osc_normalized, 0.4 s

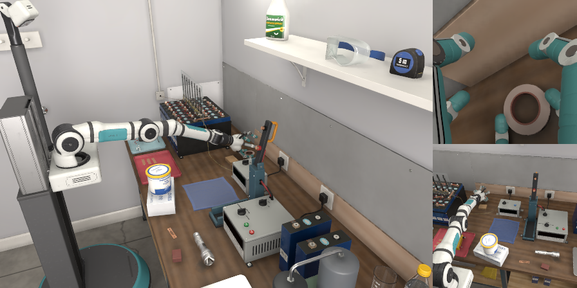R 1011 133 51, 90 4 -44, -44 -2 -90, 102, tips 0 -62 147, 50 -16 146, 37 44 147, -37 43 147, -50 -16 146. Camera 219 -1449 950, 30 84 -45, 93 -36 -4

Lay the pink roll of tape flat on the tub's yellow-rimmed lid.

[-0.012, -0.005, 0.172, 0.000, 0.000, 0.000, -0.38, 0.000, -0.016, -0.006, 0.081, -0.032, 0.006, 0.060, 0.086, 0.002, -0.056, 0.091, 0.003, -0.082, -0.030, 0.006]
